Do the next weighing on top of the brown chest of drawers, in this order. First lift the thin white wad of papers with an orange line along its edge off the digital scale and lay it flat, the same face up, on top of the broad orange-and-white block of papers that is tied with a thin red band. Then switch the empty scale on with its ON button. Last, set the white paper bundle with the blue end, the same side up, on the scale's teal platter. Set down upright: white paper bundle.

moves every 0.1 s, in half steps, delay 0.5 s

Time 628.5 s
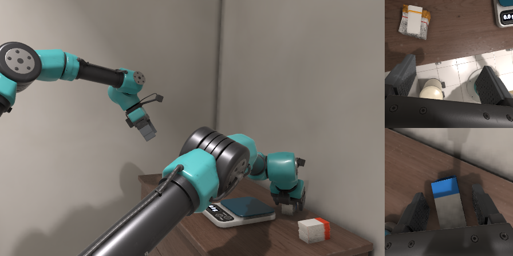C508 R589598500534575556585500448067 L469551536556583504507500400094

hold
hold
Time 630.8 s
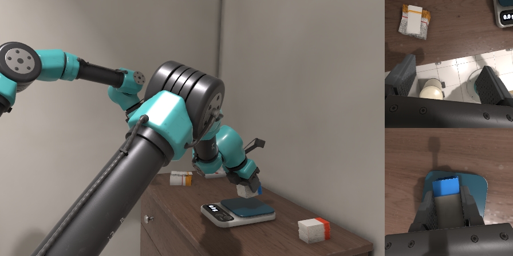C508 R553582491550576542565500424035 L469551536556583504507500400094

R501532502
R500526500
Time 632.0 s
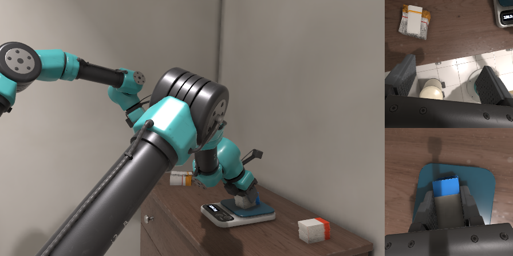C508 R552590491550575543565500424041 L469551536556583504507500400094

R500496500
R496480498
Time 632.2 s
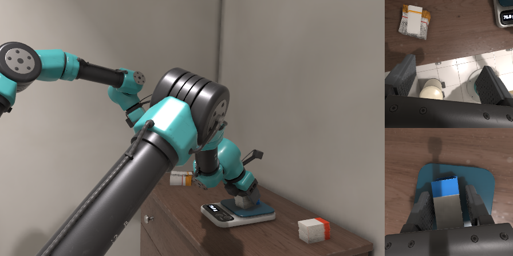C508 R552590491550575543565500424055 L469551536556583504507500400094

R493460493
R487438482
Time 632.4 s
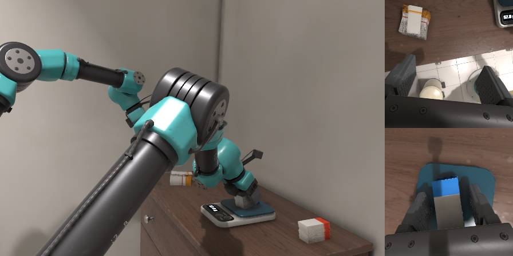C508 R552590491550575543565500424060 L469551536556583504507500400094

R481428474498500501534
R473424465496500505500
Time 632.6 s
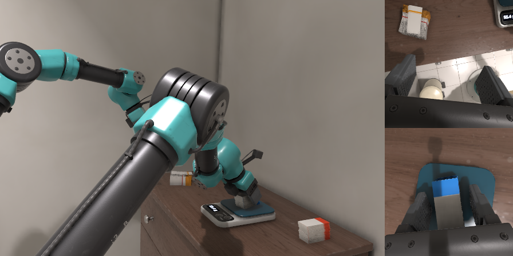C508 R552590491550575543565500424060 L469551536556583504507500400094

R470428455494500506500
R467430448493500507500
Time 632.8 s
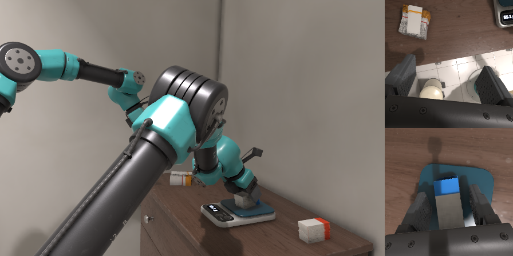C508 R552587491550575543565500424060 L469551536556583504507500400094

R466434441494500509500
R468442445494500509500
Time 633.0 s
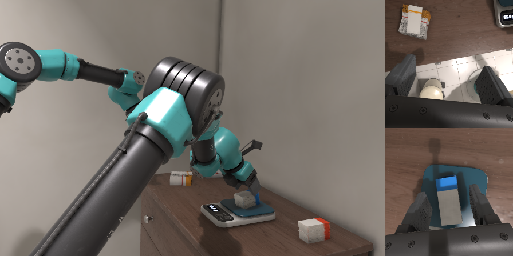C508 R550580488550575543565500424060 L469551536556583504507500400094

R472450452494500506500
R477458463496500505500
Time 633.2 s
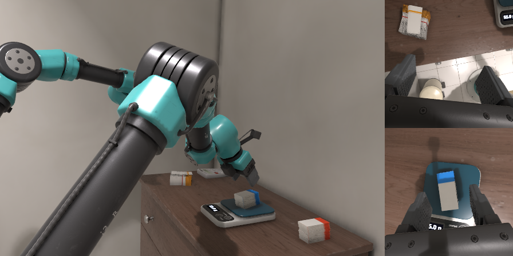C508 R547572484548577542565500424060 L469551536556583504507500400094

R485470472496500505500
R493486485
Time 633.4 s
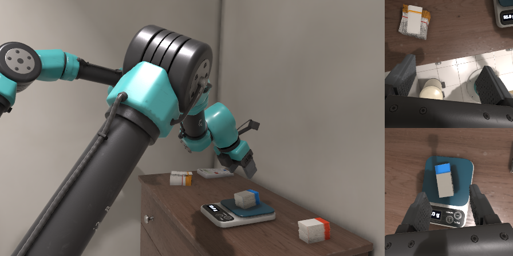C508 R544565478547579540565500424061 L469551536556583504507500400094

hold
hold
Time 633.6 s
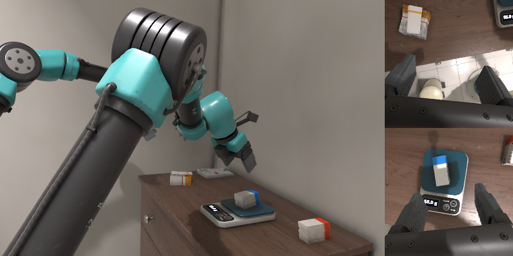C508 R540559472544581538565500424079 L469551536556583504507500400094

hold
hold
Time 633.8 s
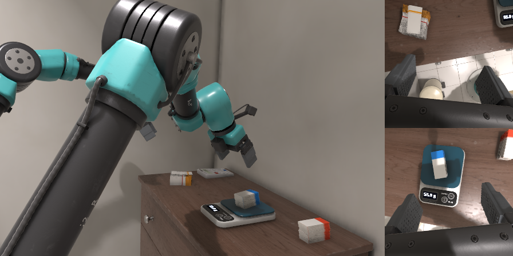C508 R538554468543582537565500424094 L469551536556583504507500400094

hold
hold
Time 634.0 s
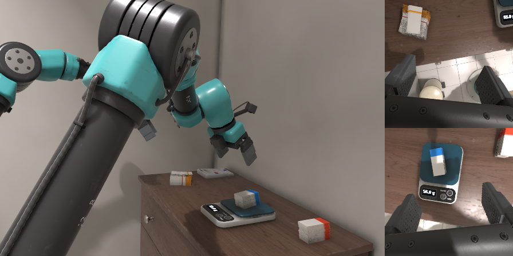C508 R537553467542583537565500424094 L469551536556583504507500400094

hold
hold
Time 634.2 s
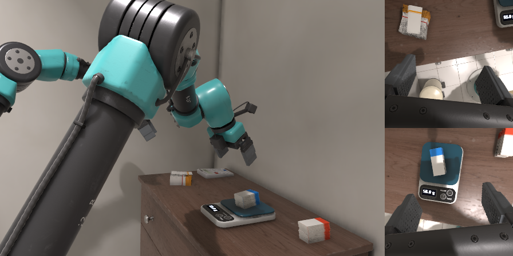C508 R537553467542583537565500424094 L469551536556583504507500400094

hold
hold
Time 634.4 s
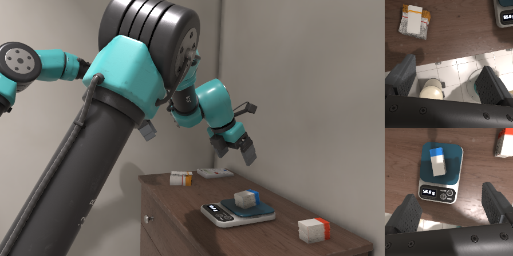C508 R537553467542583537565500424094 L469551536556583504507500400094

hold
hold
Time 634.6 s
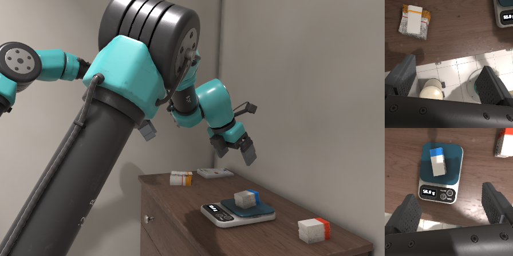C508 R537553467542583537565500424094 L469551536556583504507500400094

hold
hold
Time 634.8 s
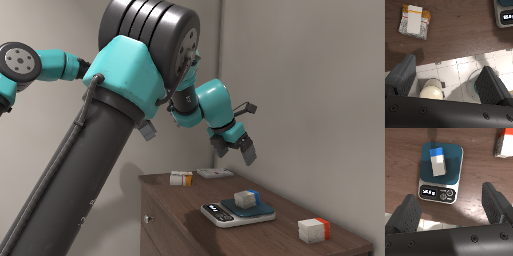C508 R537553467542583537565500424094 L469551536556583504507500400094

done
